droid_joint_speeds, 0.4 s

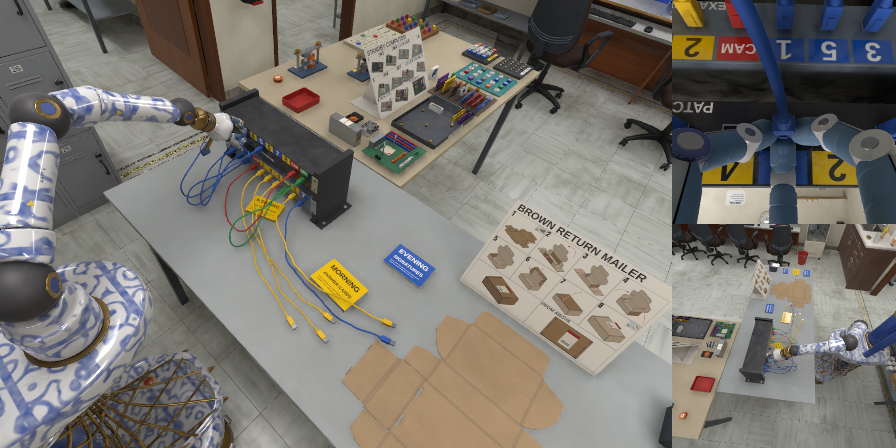R joints -56 61 -48 77 47 15 -61, 736 271 187, 73 1 -68, 32 88 36, 5, tips 0 -14 144, 12 6 145, -3 1 144. Torso joints 584. Base. Camera 166 -582 944, 52 38 -77, 67 -74 8

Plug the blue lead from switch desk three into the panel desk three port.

[-0.02, -0.03, 0.02, 0.06, 0.00, -0.03, -0.01, 1.00, -0.003, -0.042, 0.022, 0.045, 0.040, 0.032, -0.019, 0.012, 0.010, 0.000, 0.000, 0.000, 0.000]
